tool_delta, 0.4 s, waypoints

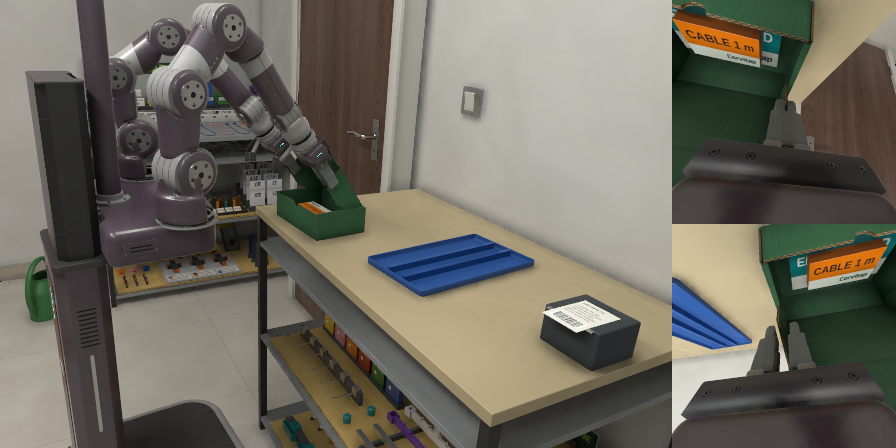R 0 385 1401, 50 81 31, -53 0 85, 18. L -107 400 1584, 52 79 34, -56 1 83, 2. Base. Camera 544, 1 34 94, 100 -4 0

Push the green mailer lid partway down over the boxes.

R491470467499518487500 L500500501500500500498 B500500500
